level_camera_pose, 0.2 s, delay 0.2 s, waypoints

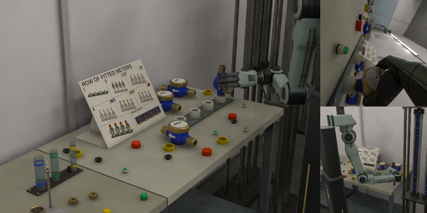R 327 842 2442, -84 30 44, -53 -35 -77, 77, tips 20 8 148, 28 103 150, 6 106 150, -15 98 145. Base. Camera 941, 0 37 93, 100 0 0
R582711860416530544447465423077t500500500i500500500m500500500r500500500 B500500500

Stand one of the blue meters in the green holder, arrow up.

R582711860416532544447466423092t499492500i500508500m500507500r500511500 B500500501
